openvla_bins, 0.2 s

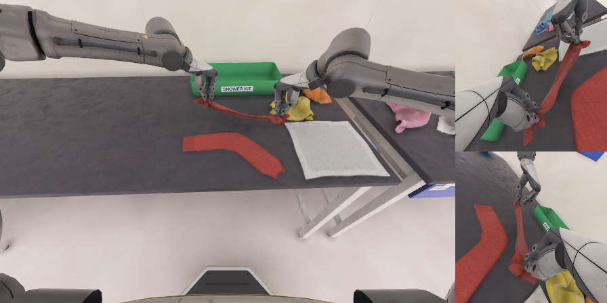R 179 -134 575, 0 66 75, -64 -58 51, 0, tips 18 46 133, 26 54 136, 4 51 134, -12 51 132. L -73 -202 635, 1 66 75, -77 48 -42, 0, tips 17 -40 135, 25 -55 136, 3 -54 135, -11 -51 131. Base. Head 0 49. Camera 481, 0 -66 -75

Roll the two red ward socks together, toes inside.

128 128 128 128 128 128 0 128 128 128 128 128 128 128 128 128 128 128 128 128 128 128 128 128 128 0 128 128 129 128 128 128 128 128 128 128 128 128 128 128 128 128 128
